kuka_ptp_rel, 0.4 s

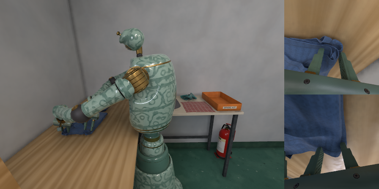R joints 74 16 -98 91 78 -62 7, 458 44 834, 16 37 -91, -99 1 -17, 38. L joints 67 14 -73 56 -131 65 116, 627 62 829, 28 -34 -90, 96 15 25, 34. Torso joints 344. Base. Camera -29 863 1357, 10 -95 -31, -100 -9 -4

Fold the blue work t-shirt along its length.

R: PTP_REL {A1 0.03, A2 0.07, A3 -0.01, A4 0.16, A5 0.00, A6 -0.06, A7 0.11}
L: PTP_REL {A1 0.09, A2 -0.13, A3 -0.01, A4 -0.11, A5 0.00, A6 0.06, A7 0.00}
